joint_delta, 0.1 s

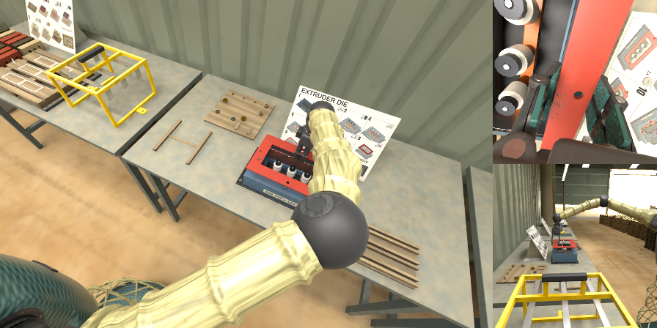R joints 121 45 33 70 -54 -63 -76, 887 -533 130, 8 4 -100, 99 -12 8, 42. Torso joints 649. Base. Camera 253 -478 863, 55 15 -82, 34 -94 5

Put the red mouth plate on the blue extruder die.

R478491503477515480484490
